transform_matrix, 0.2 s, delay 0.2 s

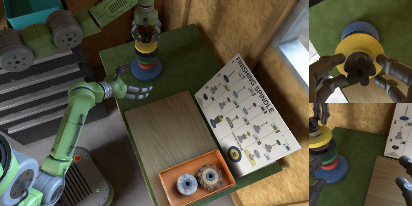R 548 -42 240, 86 5 -50, 6 -100 0, 116, tips 18 -66 147, 18 66 147, -18 66 147, -18 -66 147. L 705 109 243, 0 0 -100, 77 -64 0, 45, tips 19 30 146, 18 -31 146, -18 -31 146, -18 31 147. Base. Camera 283 -482 1073, 28 34 -90, 80 -60 2
right matrix: 0.499 0.061 0.864 0.548 0.030 -0.998 0.052 -0.042 0.866 0.000 -0.500 0.240; gripper: 0.116; thumb: 0.018 -0.066 0.147; index: 0.018 0.066 0.147; middle: -0.018 0.066 0.147; ring: -0.018 -0.066 0.147
left matrix: 0.638 0.770 -0.002 0.705 0.770 -0.638 -0.003 0.109 -0.004 0.000 -1.000 0.243; gripper: 0.045; thumb: 0.019 0.030 0.146; index: 0.018 -0.031 0.146; middle: -0.018 -0.031 0.146; ring: -0.018 0.031 0.147
base: 0.000 0.000 0.000

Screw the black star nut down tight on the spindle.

right matrix: 0.499 0.061 0.864 0.548 0.031 -0.998 0.052 -0.043 0.866 0.001 -0.500 0.239
left matrix: -0.276 0.961 -0.001 0.706 0.961 0.276 0.004 0.108 0.004 0.000 -1.000 0.244; thumb: 0.019 0.031 0.147; index: 0.018 -0.030 0.146
